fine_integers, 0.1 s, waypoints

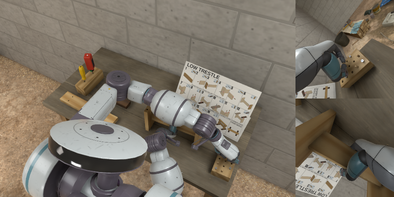R 676 19 98, 98 8 16, 16 2 -99, 24, tips 22 28 150, 30 80 151, 7 66 151. L 589 -293 71, 25 -11 -96, 10 99 -9, 0, tips 24 -46 133, 28 -70 135, 9 -55 85. Base. Camera -73 -300 1222, 53 36 -77, 51 -86 -4
67602,1931,9848,-11180,10361,-12168,2450,2228,2845,14972,3004,8026,15077,662,6645,15105,58894,-29262,7144,1327,28786,-1444,0,2412,-4582,13283,2756,-7011,13533,879,-5485,8532,0,0,0

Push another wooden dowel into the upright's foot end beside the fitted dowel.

67569,1979,9925,-11300,10221,-12285,1070,2660,7164,13554,2905,6527,14811,680,5826,14794,58934,-29013,8594,1324,28786,-1439,12,2507,-4803,13233,2774,-6807,13467,880,-5486,8547,-14,45,2
